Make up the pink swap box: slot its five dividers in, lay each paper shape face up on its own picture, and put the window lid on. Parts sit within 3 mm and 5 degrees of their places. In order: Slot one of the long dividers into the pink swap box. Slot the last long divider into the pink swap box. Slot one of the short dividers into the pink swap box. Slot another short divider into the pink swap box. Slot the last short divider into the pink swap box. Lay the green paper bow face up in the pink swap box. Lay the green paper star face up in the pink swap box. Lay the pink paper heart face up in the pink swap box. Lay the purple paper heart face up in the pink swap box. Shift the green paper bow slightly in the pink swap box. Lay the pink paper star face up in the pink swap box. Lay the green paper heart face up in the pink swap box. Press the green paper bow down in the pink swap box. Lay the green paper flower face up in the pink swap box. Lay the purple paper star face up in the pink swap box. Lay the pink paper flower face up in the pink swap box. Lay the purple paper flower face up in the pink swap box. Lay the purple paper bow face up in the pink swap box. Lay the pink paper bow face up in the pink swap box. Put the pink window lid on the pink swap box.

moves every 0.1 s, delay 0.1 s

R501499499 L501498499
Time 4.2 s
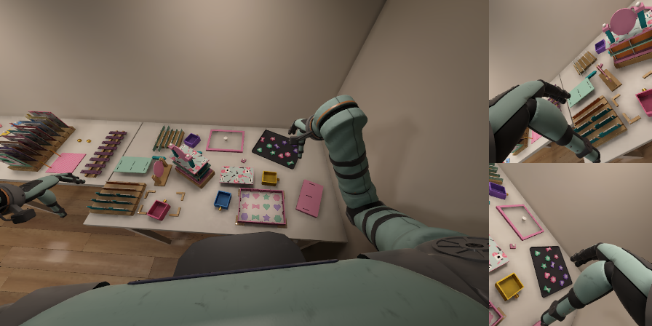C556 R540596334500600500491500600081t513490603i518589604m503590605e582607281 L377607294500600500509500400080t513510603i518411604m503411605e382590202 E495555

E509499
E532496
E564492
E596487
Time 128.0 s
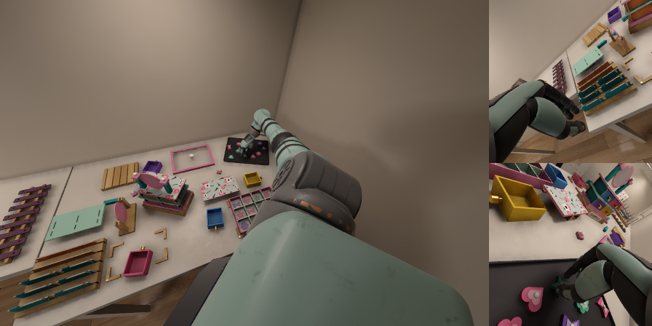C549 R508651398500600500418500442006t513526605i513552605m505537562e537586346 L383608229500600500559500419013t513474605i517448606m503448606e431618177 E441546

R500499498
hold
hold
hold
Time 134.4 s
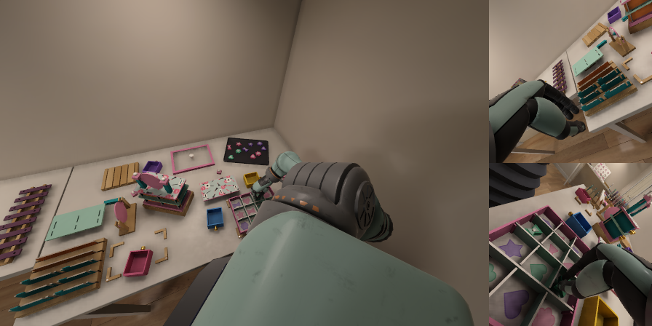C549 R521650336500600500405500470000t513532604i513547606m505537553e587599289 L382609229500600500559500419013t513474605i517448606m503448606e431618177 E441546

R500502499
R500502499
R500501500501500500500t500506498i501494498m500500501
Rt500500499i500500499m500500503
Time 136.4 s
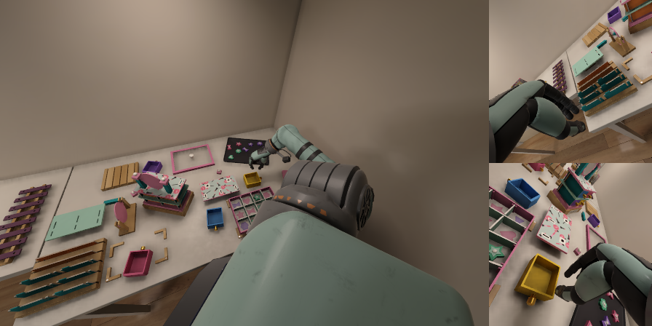C549 R520637368500600499400500504009t513524604i513554606m505536563e583596308 L382609229500600500559500419013t513474605i517448606m503448606e431618177 E441546

R497499553501517500500
R498501551502517499500
R498508543502515499500
R498513533501511500500
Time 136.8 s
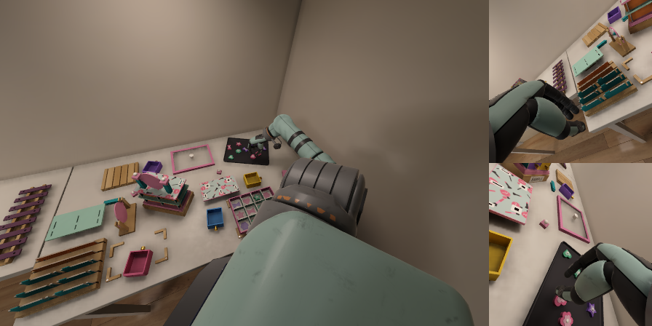C549 R518638392500600499404500529009t513524604i513554606m505536563e573596321 L382609229500600500559500419013t513474605i517448606m503448606e431618177 E441546

R499513519501506500500
R500510506
R500506500501501499500
hold
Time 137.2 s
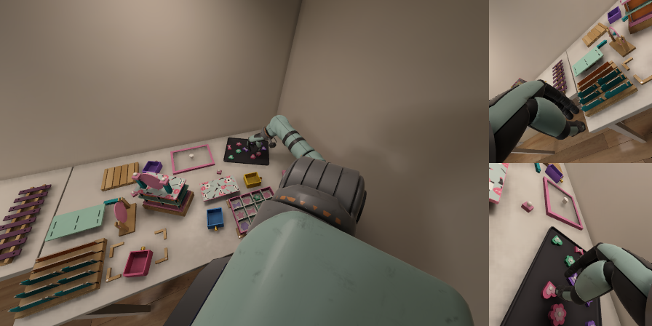C549 R518643399500600499407500536009t513524604i513554606m505536563e567597325 L382609229500600500559500419013t513474605i517448606m503448606e431618177 E441546

hold
hold
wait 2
R501498498
hold
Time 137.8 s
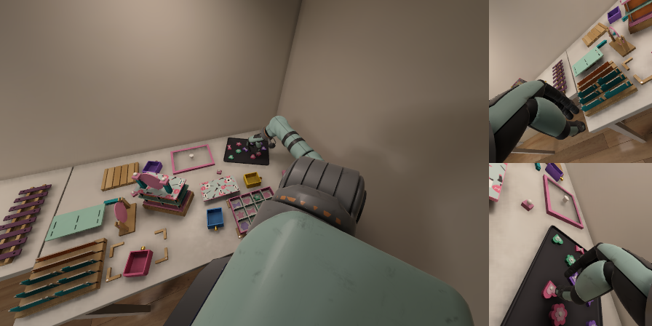C549 R518644399500600500407500537009t513524604i513554606m505536563e566598325 L382609229500600500559500419013t513474605i517448606m503448606e431618177 E441546

hold
hold
R501504499
R501510498e494508497
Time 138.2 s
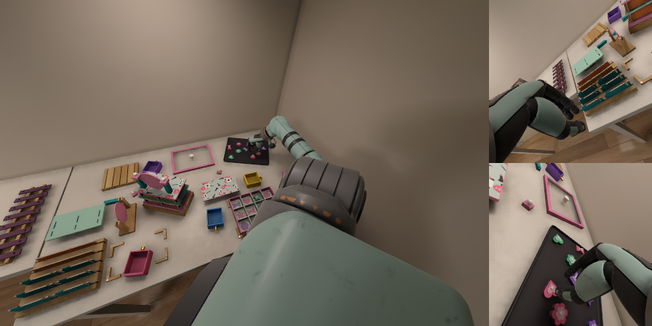C549 R518644399500600500407500537009t513524604i513554606m505536563e566598325 L382609229500600500559500419013t513474605i517448606m503448606e431618177 E441546

R501513498
R502513498501499501500
R501509499
R501506499500500500500
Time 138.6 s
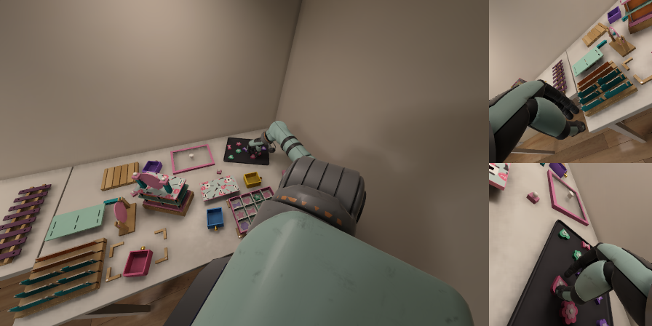C549 R519650399500600500407499536009t513524604i513554606m505536563e564600324 L382608229500600500559500419013t513474605i517448606m503448606e431618177 E441546

hold
hold
hold
Rt500504500i500495500
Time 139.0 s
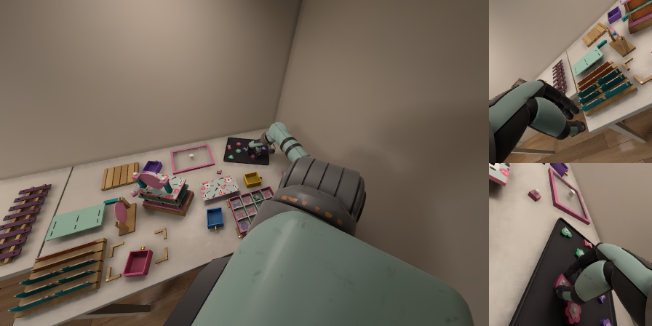C549 R519652399500600500407500536008t513524604i513554606m505536563e563601324 L382608229500600500559500419013t513474605i517448606m503448606e431618177 E441546

hold
Rt500504500i500494500
Rt500499500i501494500
Rt500501500i500497499
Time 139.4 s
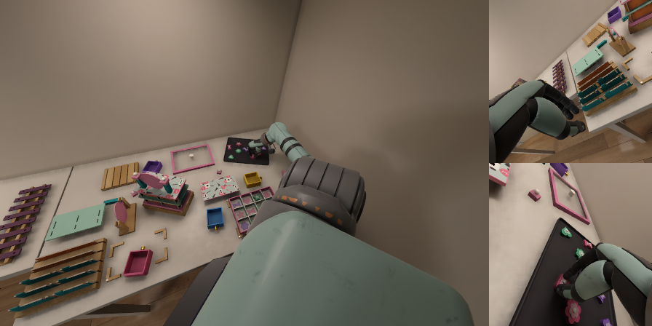C549 R519652399500600500407500536004t513527605i513550606m505536563e563601324 L382608229500600500559500419013t513474605i517448606m503448606e431618177 E441546

Rt500506498i501494497m500500498
Rt501509498i502492497m500500497
Ri501492497
Rm500500497
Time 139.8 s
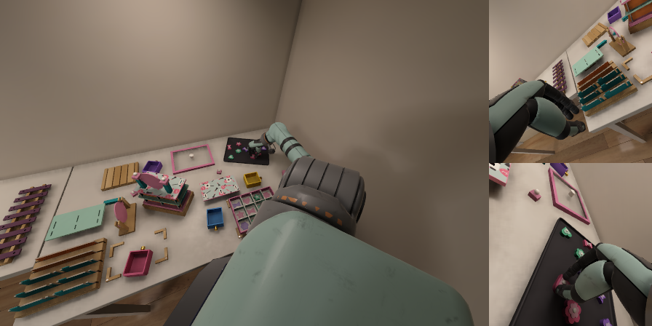C549 R519652399500600500407500536004t513526605i514549606m505537561e563601324 L382608229500600500559500419013t513474605i517448606m503448606e431618177 E441546

Rm500500497
hold
Rm500500497
hold
R500497499
R500493499m500500498
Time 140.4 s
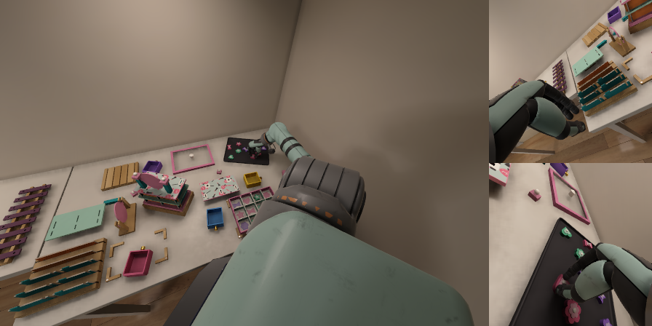C549 R519652399500600500407500536004t513526605i513549605m505537556e563601324 L382608229500600500559500419013t513474605i517448606m503448606e431618177 E441546

R500487499t500508498i501493498m500500498
R500480498t500505499i501496499m500501499
R500479498m500500501
R500484499m500500502
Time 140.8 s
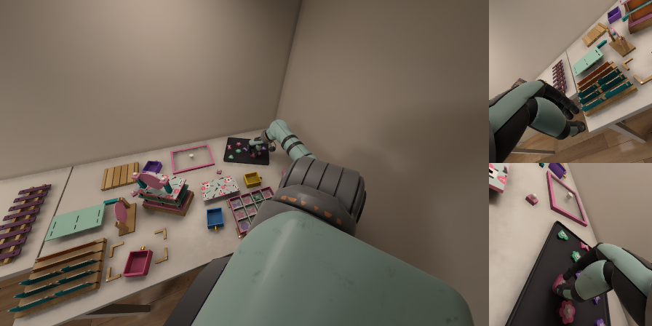C549 R519647399500600500407500536004t513526605i513549606m506537554e565599324 L382608229500600500559500419013t513474605i517448606m503448606e431618177 E441546

R500490499
hold
hold
hold
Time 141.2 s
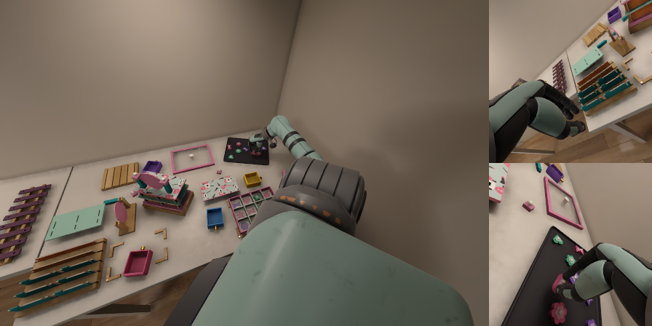C549 R519643399500600500407500536004t513526605i514549606m506537556e567598325 L382608229500600500559500419013t513474605i517448606m503448606e431618177 E441546

R500493497500498500500
R500488493500496500500
R500485488500493500500
R499484483500490500500
